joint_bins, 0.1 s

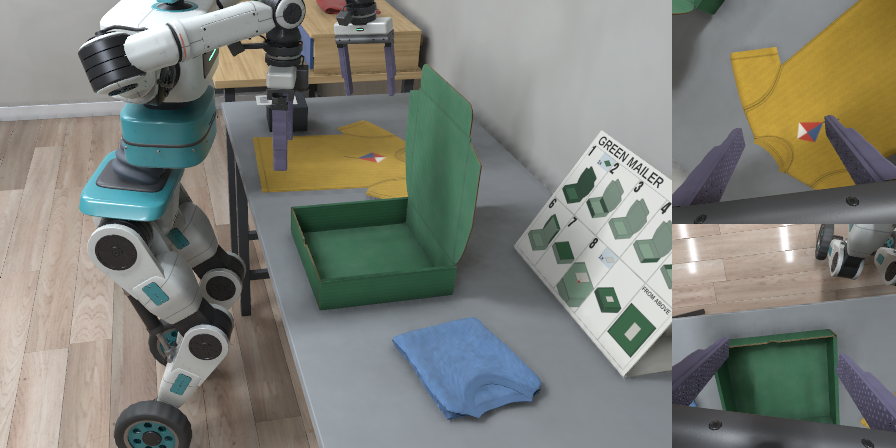R joints -7 112 30 113 -61 99 -147, 340 -378 256, 0 0 -100, 0 100 0, 128. L joints 122 14 -108 80 -66 82 -48, 515 39 229, 16 -1 -99, -93 34 -16, 96. Torso joints 307. Base. Camera 440 -1638 824, 0 87 -50, 100 2 3

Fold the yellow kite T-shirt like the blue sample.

128 128 128 128 128 128 128 255 128 127 125 125 128 128 139 185 128 128 128 128
